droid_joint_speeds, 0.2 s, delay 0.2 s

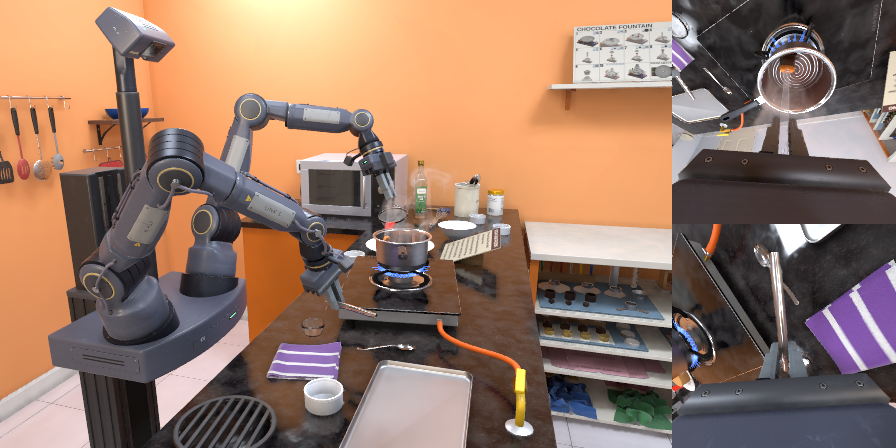R joints -3 42 29 101 -36 35 73, 477 34 974, 16 39 -91, -35 -84 -42, 12. L joints -10 15 -31 77 8 63 134, 537 361 1175, 43 -17 -89, 36 93 0, 11. Torso joints 546. Base. Camera 814 -1003 1430, -30 92 -24, 95 30 -1

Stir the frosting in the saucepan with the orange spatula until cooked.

[0.00, 0.00, 0.00, 0.00, 0.00, 0.00, 0.00, 1.00, 0.00, 0.00, 0.00, 0.00, 0.00, 0.00, 0.00, 1.00, 0.000, 0.000, 0.000, 0.00]
